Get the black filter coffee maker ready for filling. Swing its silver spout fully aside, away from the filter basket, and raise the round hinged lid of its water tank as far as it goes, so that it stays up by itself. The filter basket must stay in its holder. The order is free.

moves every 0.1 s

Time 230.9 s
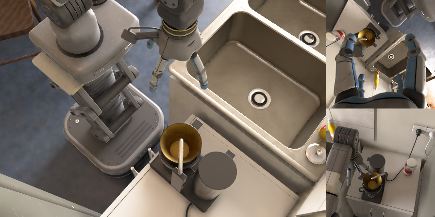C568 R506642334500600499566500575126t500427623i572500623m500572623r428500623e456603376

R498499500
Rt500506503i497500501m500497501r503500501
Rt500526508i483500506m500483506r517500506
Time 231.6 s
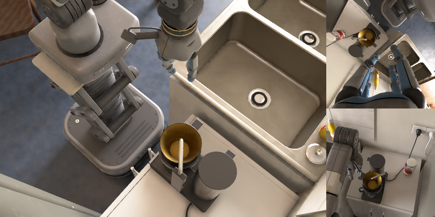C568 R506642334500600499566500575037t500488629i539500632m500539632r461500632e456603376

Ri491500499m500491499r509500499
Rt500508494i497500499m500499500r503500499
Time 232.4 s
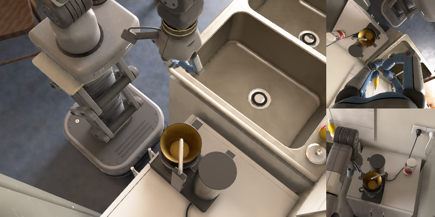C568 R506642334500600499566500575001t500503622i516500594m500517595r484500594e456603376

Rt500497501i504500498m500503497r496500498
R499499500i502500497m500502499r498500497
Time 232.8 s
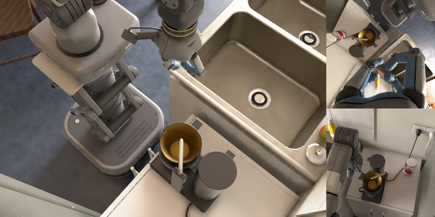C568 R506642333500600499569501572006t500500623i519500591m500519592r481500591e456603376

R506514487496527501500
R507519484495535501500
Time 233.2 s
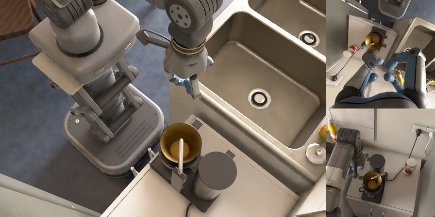C568 R510650326497600492595505532006t500500623i519500591m500519591r481500591e459605374

R507522483493539498500
R507523484492539497500
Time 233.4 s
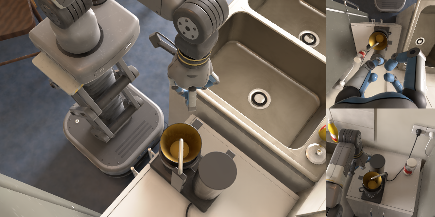C568 R512656322495599488600505503006t500500623i519500591m500519591r481500591e462607372

R507524485492539496500
R507524485492538495500
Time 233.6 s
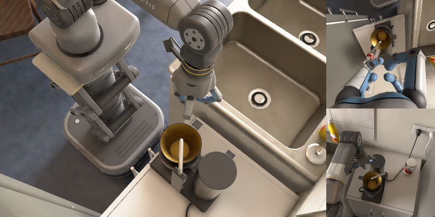C568 R514661319494598484597502474006t500500623i519500591m500519591r481500591e464608371

R506525486491538495500
R506525486491539494500
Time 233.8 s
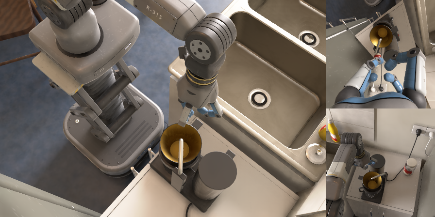C568 R515667315492598480585496448006t500500623i519500591m500519591r481500591e466610369

R505526487490539493500
R505526488490537492500
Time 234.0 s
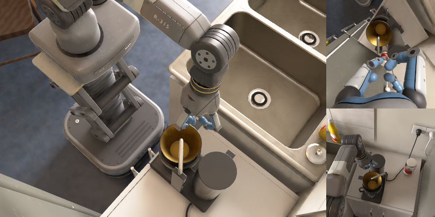C568 R517673312490596475566488426006t500500623i519500591m500519591r481500591e468612368

R505526490490537491500
R504527491490538490500
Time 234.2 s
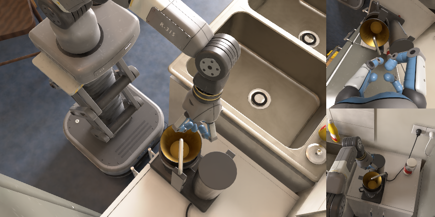C568 R518679310489595471543478412006t500500623i519500591m500519591r481500591e471614367

R503528491489538489500
R503528492489537489500
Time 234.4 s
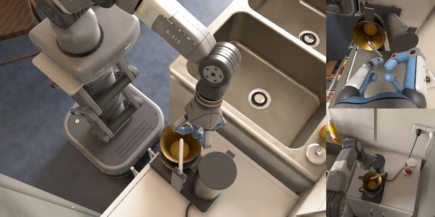C568 R519683308488594468522471407006t500500623i519500591m500519591r481500591e473616366

R502526494490533489500
R501522496491527490500
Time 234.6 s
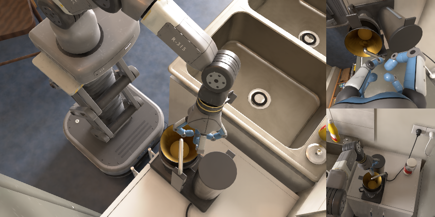C568 R520691306486592463488462409006t500500623i519500591m500519591r481500591e475618365

R500515498494519493500
R500507499497510496500
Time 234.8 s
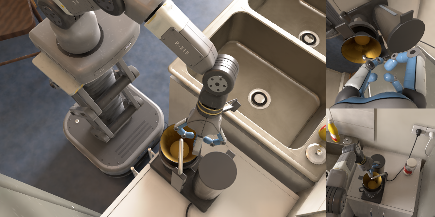C568 R521695305485591461472458414006t500500623i519500591m500519591r481500591e476619365

R499502499499504498500
hold
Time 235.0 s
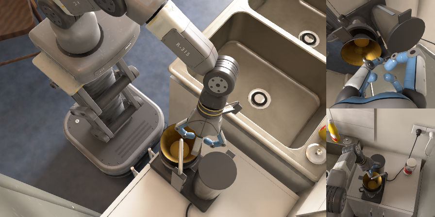C568 R521696305485591461468458415006t500500623i519500591m500519591r481500591e477620365

hold
hold
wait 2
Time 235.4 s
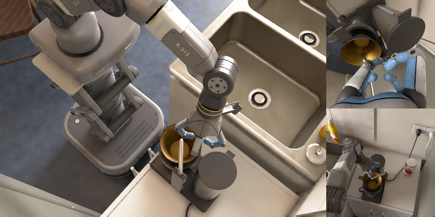C568 R521696305485591461468458415006t500500623i519500591m500519591r481500591e477620365

R497497500
hold
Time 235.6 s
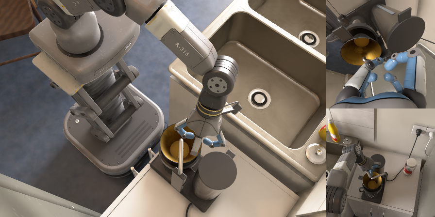C568 R520695305485591461468458415006t500500623i519500591m500519591r481500591e476620365

hold
hold
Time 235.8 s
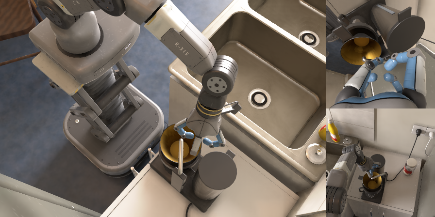C568 R520695305485591461468458415006t500500623i519500591m500519591r481500591e476619365

R491505501
R484511501
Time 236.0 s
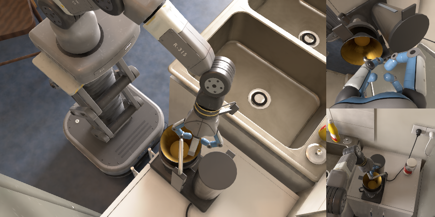C568 R518697305485591461468458415006t500500623i519500591m500519591r481500591e476619365

R484512502
R486512503
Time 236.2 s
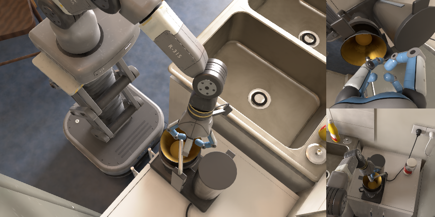C568 R516699306485591461468458415006t500500623i519500591m500519591r481500591e474618365

R484508503
R480503503
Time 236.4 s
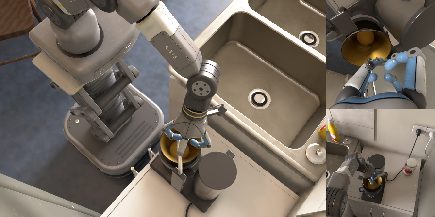C568 R512702306485591461468458415006t500500623i519500591m500519591r481500591e473617365

R475499501
R472498498
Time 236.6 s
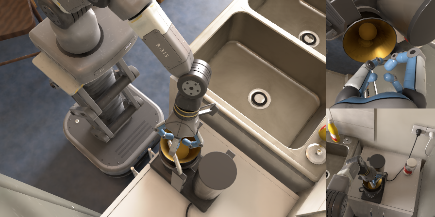C568 R506702306485591461468458415006t500500623i519500591m500519591r481500591e470614366

R471499493
R473499488
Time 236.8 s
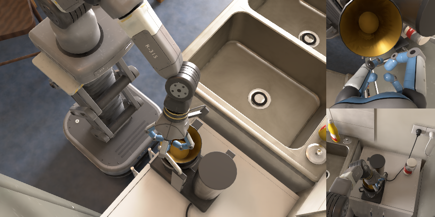C568 R502702305485591461468458415006t500500623i519500591m500519591r481500591e467612366

R477499484
R480499481
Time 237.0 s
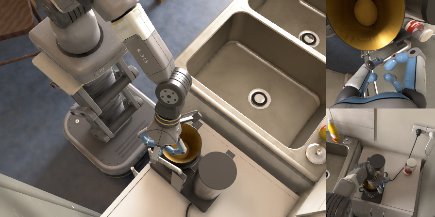C568 R496702301485591461468458415006t500500623i519500591m500519591r481500591e465612364

R484499480
R488499480
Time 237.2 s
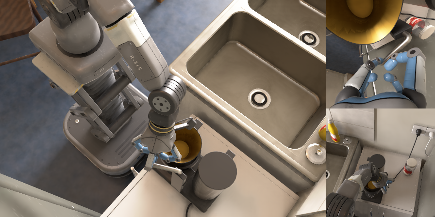C568 R493702296485591461468458415006t500500623i519500591m500519591r481500591e463612362

R492499482
R495499485
